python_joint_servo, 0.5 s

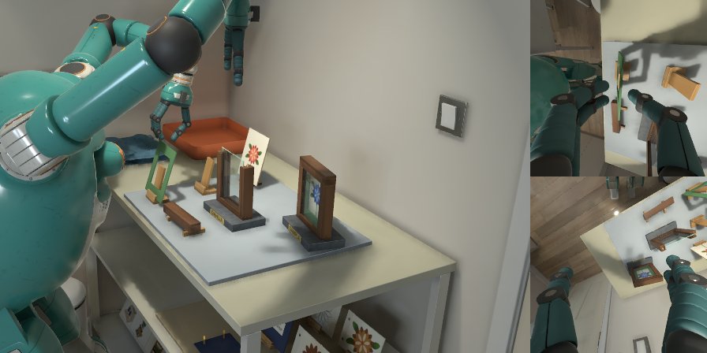R joints 141 49 -71 75 122 -116 -23, 434 -71 1263, 0 0 -100, 0 100 0, 126, tips 0 -75 146, 12 74 147, -12 74 147. L joints 115 110 -90 131 -59 90 66, 284 333 995, -25 -12 -96, 88 38 -27, 26, tips 0 22 145, 12 -21 147, -12 -21 147. Torso joints 438. Base. Camera 323 -1408 1547, 13 92 -36, 99 -12 4
right.servo_j([2.462, 0.852, -1.231, 1.309, 2.130, -2.019, -0.394])
right.gripper.move(0.126)
right.move_thumb(0.000, -0.075, 0.146)
right.move_index(0.012, 0.074, 0.147)
right.move_middle(-0.012, 0.074, 0.147)
left.servo_j([2.003, 1.928, -1.574, 2.283, -1.033, 1.577, 1.150])
left.gripper.move(0.026)
left.move_thumb(0.000, 0.022, 0.145)
left.move_index(0.012, -0.021, 0.147)
left.move_middle(-0.012, -0.021, 0.147)
torso.move(0.438)
base.move(0.000, 0.000, 0.000)

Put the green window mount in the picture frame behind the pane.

left.servo_j([1.940, 1.904, -1.609, 2.280, -1.062, 1.515, 1.129])
left.gripper.move(0.008)
left.move_thumb(0.000, 0.012, 0.145)
left.move_index(0.012, -0.011, 0.147)
left.move_middle(-0.012, -0.012, 0.147)
